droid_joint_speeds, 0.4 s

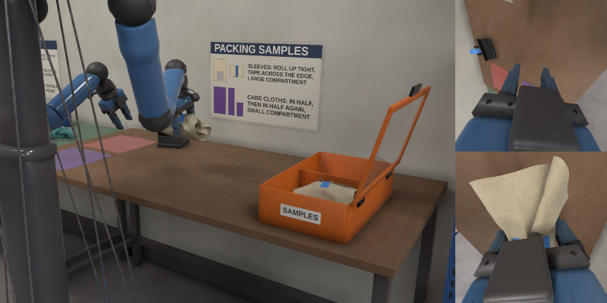R joints -27 23 94 -5 -108 -65, 545 3 183, 19 -1 -98, 98 0 19, 82. L joints -6 -15 139 -3 -94 -85, 420 194 204, 50 0 -86, -86 0 -50, 45. Torso joints 766. Base. Camera -781 -1071 560, 80 53 -27, 55 -83 0

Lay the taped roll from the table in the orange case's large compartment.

[0.00, 0.00, 0.00, 0.00, 0.00, 0.00, 0.23, -0.01, 0.00, 0.00, -0.01, 0.00, 0.01, 0.52, 0.000, -0.003, -0.012, 0.000]
